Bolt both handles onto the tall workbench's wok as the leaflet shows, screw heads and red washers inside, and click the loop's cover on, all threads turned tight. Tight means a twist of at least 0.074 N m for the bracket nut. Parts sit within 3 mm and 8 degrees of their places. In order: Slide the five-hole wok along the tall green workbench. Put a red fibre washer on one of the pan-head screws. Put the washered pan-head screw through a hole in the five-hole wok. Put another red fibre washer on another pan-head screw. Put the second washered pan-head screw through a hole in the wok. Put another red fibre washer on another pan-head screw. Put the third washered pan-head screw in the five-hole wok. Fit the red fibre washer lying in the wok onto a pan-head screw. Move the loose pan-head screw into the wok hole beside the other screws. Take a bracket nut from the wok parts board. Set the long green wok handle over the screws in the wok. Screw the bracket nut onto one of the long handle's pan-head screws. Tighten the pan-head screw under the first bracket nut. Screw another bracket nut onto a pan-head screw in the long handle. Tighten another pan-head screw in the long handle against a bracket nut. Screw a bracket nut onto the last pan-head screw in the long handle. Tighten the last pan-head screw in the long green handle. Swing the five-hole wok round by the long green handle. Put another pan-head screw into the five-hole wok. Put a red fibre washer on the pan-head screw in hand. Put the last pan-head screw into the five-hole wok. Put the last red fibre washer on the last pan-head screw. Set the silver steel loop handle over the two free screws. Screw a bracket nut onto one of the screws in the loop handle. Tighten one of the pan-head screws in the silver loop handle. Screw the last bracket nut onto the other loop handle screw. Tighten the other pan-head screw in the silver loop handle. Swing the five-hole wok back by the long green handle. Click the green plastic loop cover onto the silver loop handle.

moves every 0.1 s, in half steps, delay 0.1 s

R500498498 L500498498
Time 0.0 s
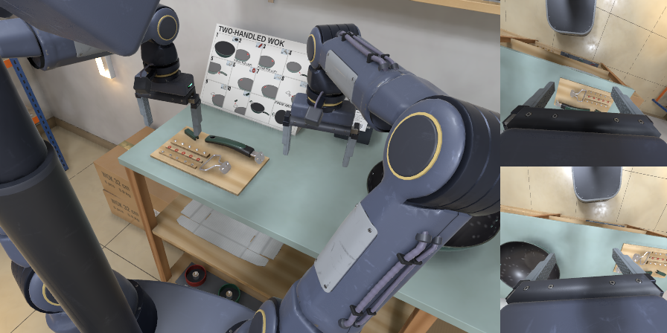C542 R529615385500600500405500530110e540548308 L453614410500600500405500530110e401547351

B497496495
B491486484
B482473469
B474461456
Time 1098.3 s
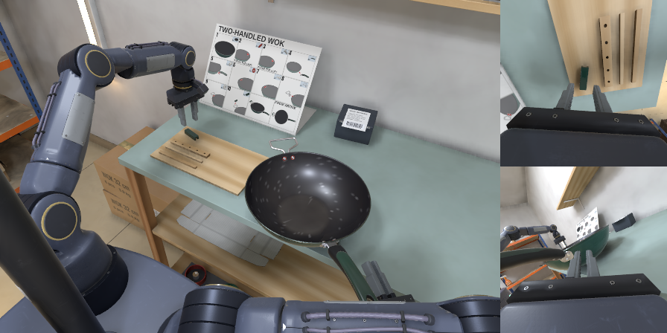C542 R562666357473478594585539534010e564604289 L445668492500600500427500431036e405588428

R538460520494508469500
R533452523489510463500
R532444519485512462500
R526434510480512457500
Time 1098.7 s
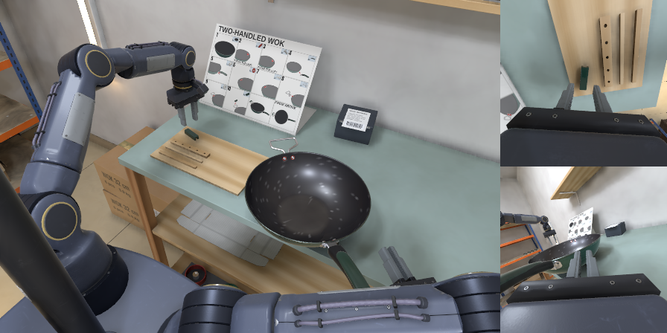C542 R570658361474490596594520527010e560593291 L446668492500600500427500431036e405588428

R517432503476508456523
R496448499475496454500
R474470501480480455500
R456484502484464456500
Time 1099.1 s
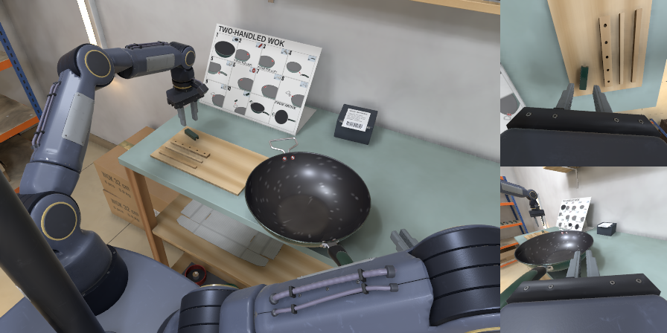C542 R572646362476513596597494525010e548574292 L445668492500600500428500431036e405588428

R447490501487454460500
R443492500493450463500
R445490498498448464500
R444492496502446467500
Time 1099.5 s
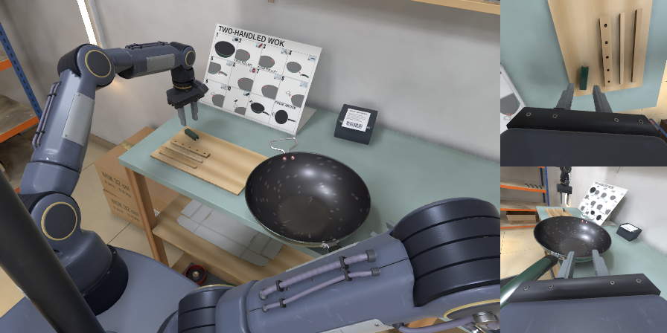C542 R562645362453529584579471554033e543567294 L445668492500600500427500431036e406588428

R450494495502448467500
R455498490502450465500
R461500485501450459500
R464504480499450462500
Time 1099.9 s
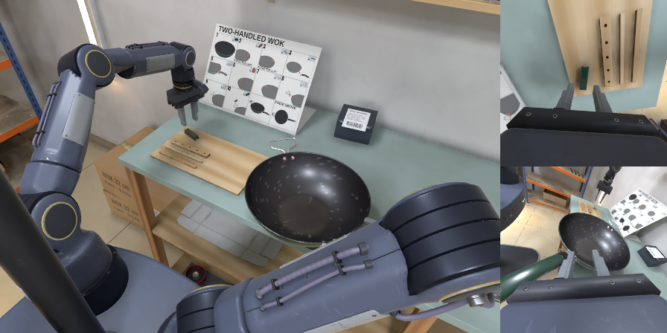C542 R553644361435543563545454577033e541565297 L445668492500600500427500431036e405588428

R466504480500448464500
R467504477500446467500
R469504477501444471500
R473502476501444471500
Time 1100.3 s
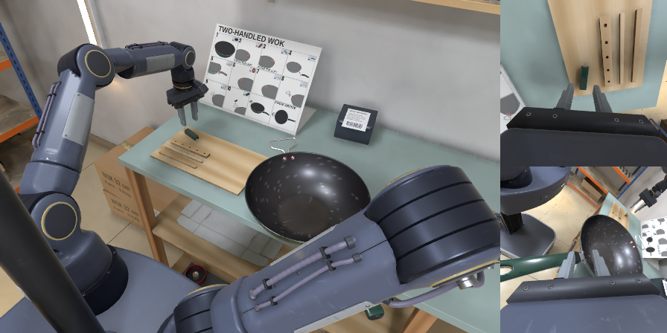C542 R546645357429560538501447585033e537562299 L445668492500600500427500431036e405588428

R478502478503444471500
R484500477505446469500
R490500477504446467500
R496498476502446467500
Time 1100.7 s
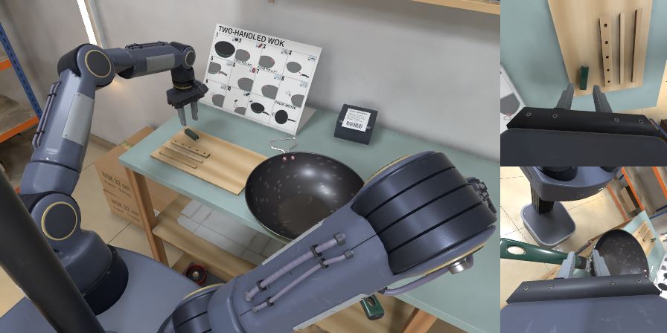C542 R542646352434574512458450575033e534559301 L445668492500600500427500431036e405588428

R496498476499446470500
R496496476497444472500
R498496478497444474528
R503496481497442472500
